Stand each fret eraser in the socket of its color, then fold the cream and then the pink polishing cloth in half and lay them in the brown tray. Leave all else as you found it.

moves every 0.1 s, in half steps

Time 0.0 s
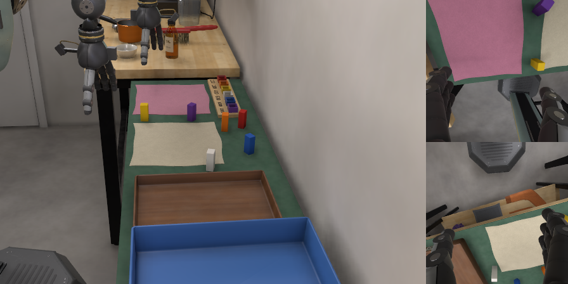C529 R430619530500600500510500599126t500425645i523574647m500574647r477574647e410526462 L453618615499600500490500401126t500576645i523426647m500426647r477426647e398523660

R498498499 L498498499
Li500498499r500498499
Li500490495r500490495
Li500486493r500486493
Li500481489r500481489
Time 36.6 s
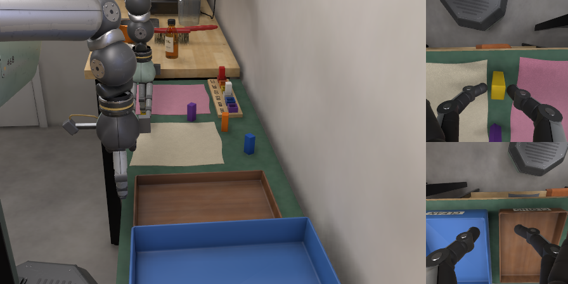C529 R459623442500600500483500599052t500465645i523603629m500534647r477603629e402535398 L451650584499600500499500600027t500524645i523398629m500479647r477398629e433551649

Lt500495500m500505500
Lt500495500m500505500
Lt500495500m500505500
Lt500495500m500505500
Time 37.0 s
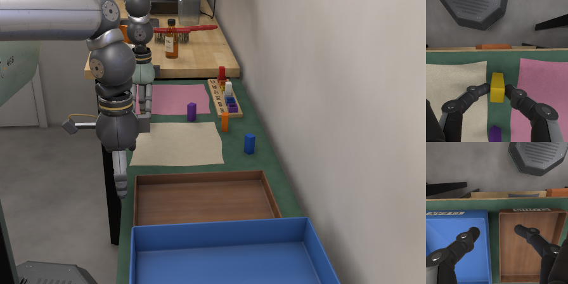C529 R459623442500600500483500599052t500465645i523603629m500534647r477603629e402535398 L451651584500600500498500600017t500518645i523398629m500484647r477398629e433551649

Lt500498499m500503499
Lt500494498i500502502m500510496r500502502
Lt500489495i500505504m500517492r500505504
Lt500487494i500506505m500519491r500506505
Lt500487495i500506505m500519492r500506505
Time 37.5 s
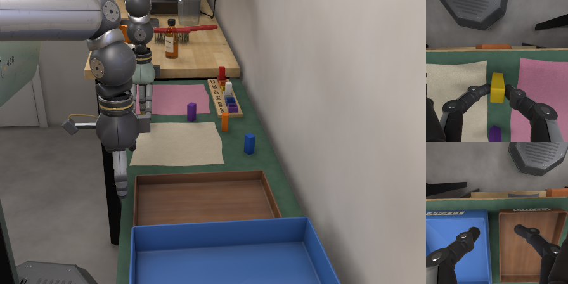C529 R459623442500600500483500599052t500465645i523603629m500534647r477603629e402535398 L451651584500600500498500600014t500517644i523402632m500485646r477402632e433551649

Li500506505r500506505
Li500507505r500507505
Li500507504r500507504
Li500507504r500507504
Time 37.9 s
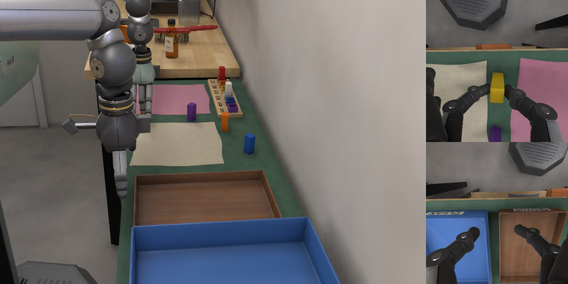C529 R459623442500600500483500599052t500465645i523603629m500534647r477603629e402535398 L451651584500600500498500600014t500517644i523410638m500485646r477410638e433551649

Li500507504r500507504
L499500502i500507504r500507504
Li500507504r500507504
Li500507503r500507503
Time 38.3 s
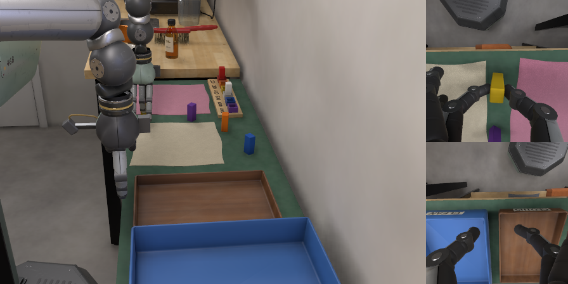C529 R459623442500600500483500599052t500465645i523603629m500534647r477603629e402535398 L451651584500600500498500600014t500517644i523418643m500485646r477418643e433552649

hold
hold
L498474499
L498448499e487470504
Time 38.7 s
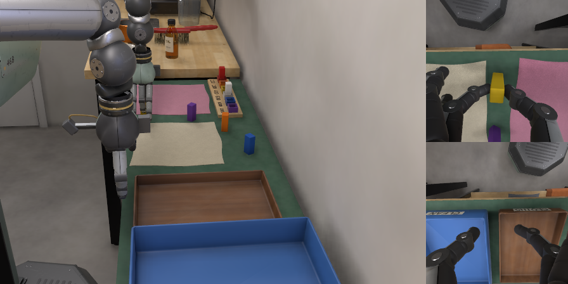C529 R459623442500600500483500599052t500465645i523603629m500534647r477603629e402535398 L451649584500600500498500600014t500517644i523423645m500485646r477423645e432551650

L498426501e479460506
L501416504500502500500e475458506
L519418515500514500500e468452505
L541432532500528500500e469462507
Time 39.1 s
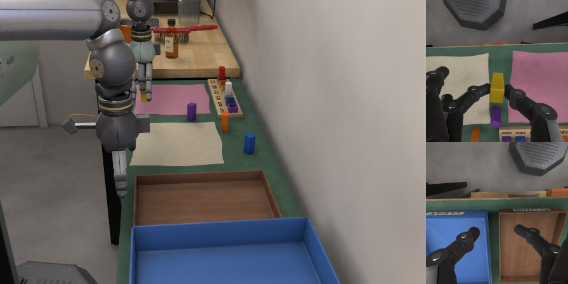C529 R459623442500600500483500599052t500465645i523603629m500534647r477603629e402535398 L453633585500600500503500600014t500517644i523423645m500485646r477423645e426541651

L571458556500544500500e478486509
L591486575501558502500
L602500582502566499500
L604502582501568498500
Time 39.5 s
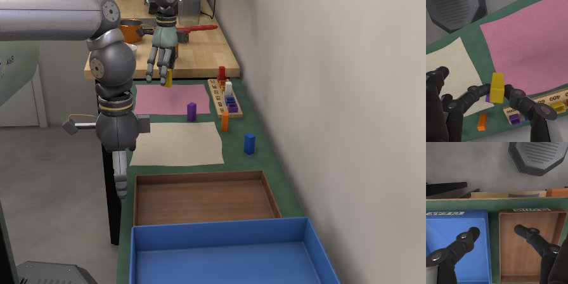C529 R459623442500600500483500599052t500465645i523603629m500534647r477603629e402535398 L471627599499600499541501591014t500517644i523423645m500485646r477423645e423541653

L602500582501568498500e521494481
L599498581501568498500e529490472
L602498582503568497500e539486461
L602500582503568497500e551496453
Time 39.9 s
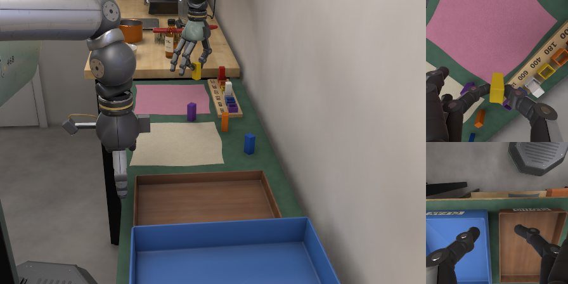C529 R459623442500600500483500599052t500465645i523603629m500534647r477603629e402535398 L493628617499600499580502560014t500517644i523423645m500485646r477423645e428539648

L604500582503568497500
L596506576501564498500
L576526559501550498500
L549546538503534497500
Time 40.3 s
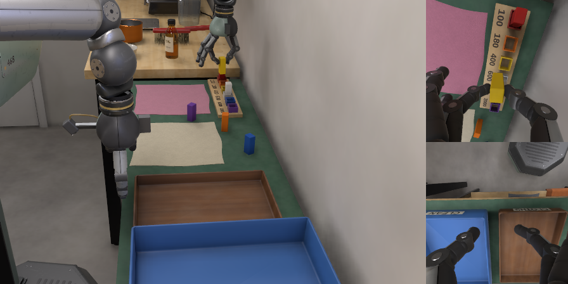C529 R459623442500600500483500599052t500465645i523603629m500534647r477603629e402535398 L514630633499600499598501519014t500517644i523423645m500485646r477423645e441541637

L522554518503518497500e528544488
L504546505e517544501
L496528501
hold
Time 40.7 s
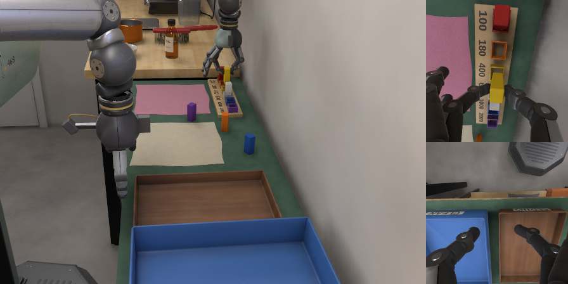C529 R459623442500600500483500599052t500465645i523603629m500534647r477603629e402535398 L517640635500600500599500511014t500517644i523423645m500485646r477423645e444548636

hold
hold
hold
L498506499
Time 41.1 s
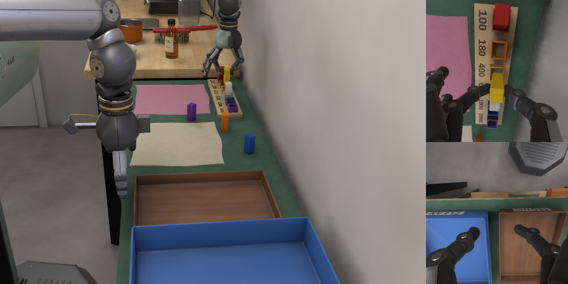C529 R459623442500600500483500599052t500465645i523603629m500534647r477603629e402535398 L517640635500600500599500511014t500517644i523423645m500485646r477423645e444548636

L495514497500502500500
L494518500
L496520499
L496524499
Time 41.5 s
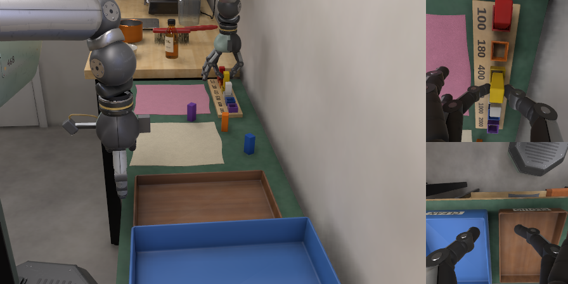C529 R459623442500600500483500599052t500465645i523603629m500534647r477603629e402535398 L517644635500600500599500510014t500517644i523423645m500485646r477423645e444550637

L498524499
L498518501e508520498
L498510501e508520498
L496504501e506514498
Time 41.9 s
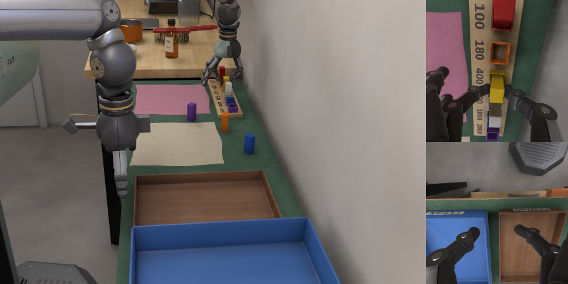C529 R459623442500600500483500599052t500465645i523603629m500534647r477603629e402535398 L517648635500600500599500510014t500517644i523423645m500485646r477423645e445553637

hold
hold
hold
L498498499t500494498m500510497
L498496499t500499500m500501500
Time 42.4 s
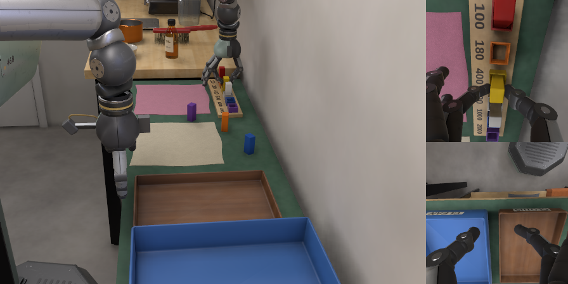C529 R459623442500600500483500599052t500465645i523603629m500534647r477603629e402535398 L517648635500600500599500510014t500517644i523423645m500485646r477423645e445554638

L498496499t500501500m500499500
L498496499
Lt500501499m500500499
Lt500501500i500498499m500499500r500498499
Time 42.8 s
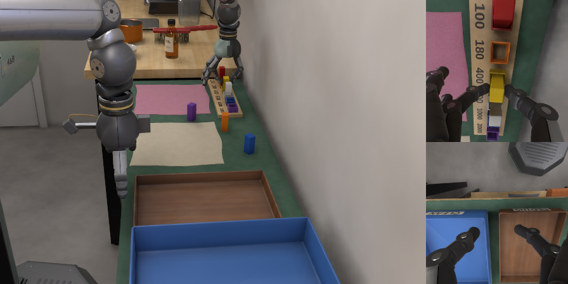C529 R459623442500600500483500599052t500465645i523603629m500534647r477603629e402535398 L517648635500600500599500510018t500519645i523423645m500483647r477423645e445554638

Lt500505500i500495498m500495500r500495498
Lt500509500i500486493m500491500r500486493
Lt500511500i500483491m500490500r500483491
L498494501t500507500i500484490r500484490
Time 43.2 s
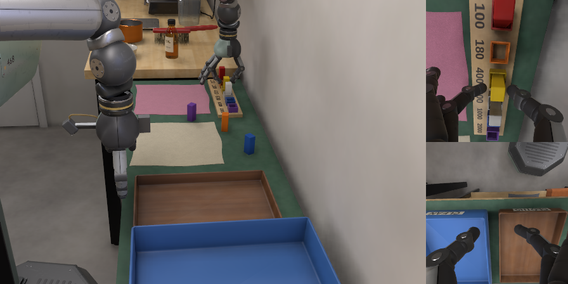C529 R459623442500600500483500599052t500465645i523603629m500534647r477603629e402535398 L517647635500600500599500510033t500526645i523410639m500475647r477410639e445554638

L498478501t500504500i500489492r500489492
L495460497i500494495r500494495
L489446484500506500500i500496496r500496496
L478444469500512500500
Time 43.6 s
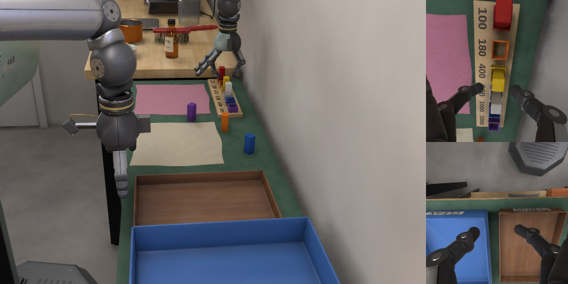C529 R459623442500600500483500599052t500465645i523603629m500534647r477603629e402535398 L516640634500600500600500509040t500530645i523400631m500472647r477400631e443550638

L461468439500524500500i500497498r500497498
L447494414500534500500i500498498r500498498
L439506399500540500500i500497497r500497497
L439508399498540501500e494490502
